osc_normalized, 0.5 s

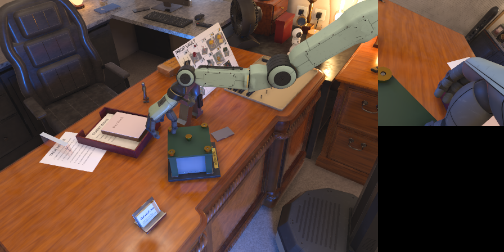R 787 282 152, 0 0 -100, 78 63 0, 48, tips 22 18 150, 31 86 150, 8 86 150, -13 48 79. Base. Camera 243 1076 983, 36 -67 -65, -91 -41 -8

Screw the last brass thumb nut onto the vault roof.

[0.101, -0.198, -0.003, -0.005, 0.008, 0.061, 0.36, -0.016, 0.023, -0.005, 0.000, 0.000, 0.000, 0.000, 0.000, 0.000, 0.000, 0.000, 0.000, 0.001, 0.000, 0.000]
